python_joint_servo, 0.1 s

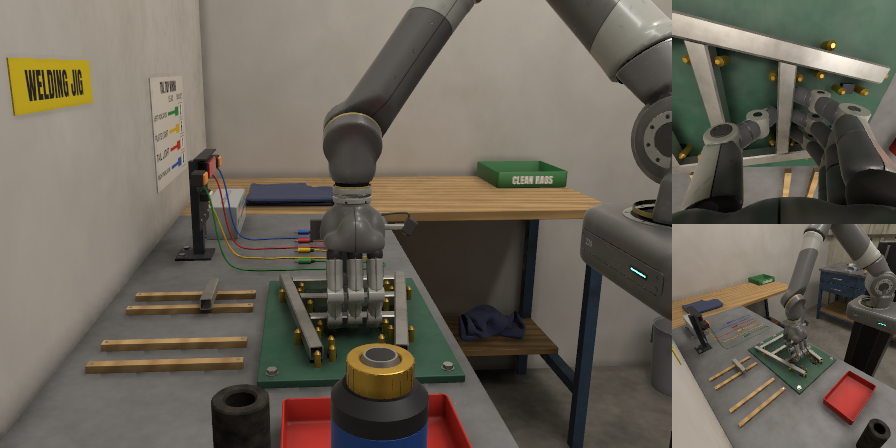R joints 57 38 40 121 -47 41 -94, 476 -161 42, 0 6 -100, -2 100 6, 15, tips 0 -20 176, 30 19 178, 0 19 178, -30 18 178. Torso joints 809. Base. Camera 548 740 417, -5 -97 -25, -100 5 0
arm.servo_j([0.997, 0.666, 0.693, 2.109, -0.822, 0.715, -1.638])
arm.gripper.move(0.015)
arm.move_thumb(0.000, -0.020, 0.176)
arm.move_index(0.030, 0.019, 0.178)
arm.move_middle(0.000, 0.019, 0.178)
arm.move_ring(-0.030, 0.018, 0.178)
torso.move(0.809)
base.move(0.000, 0.000, 0.000)

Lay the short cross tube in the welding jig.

arm.servo_j([0.998, 0.663, 0.695, 2.109, -0.820, 0.720, -1.640])
arm.gripper.move(0.017)
arm.move_thumb(0.000, -0.021, 0.176)
arm.move_index(0.030, 0.020, 0.178)
arm.move_middle(0.000, 0.020, 0.178)
arm.move_ring(-0.030, 0.020, 0.178)
